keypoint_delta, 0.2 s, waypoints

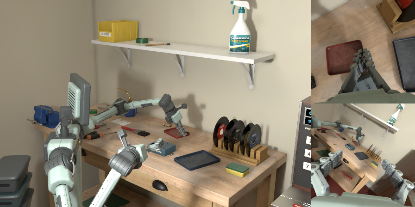R -36 526 1274, 28 10 95, 93 -27 -25, 116. L 157 739 1946, 44 85 31, 57 0 -82, 2. Camera 824, 0 28 96, 100 0 0

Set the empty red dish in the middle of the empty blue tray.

R500500500 L497497484505500484515500480
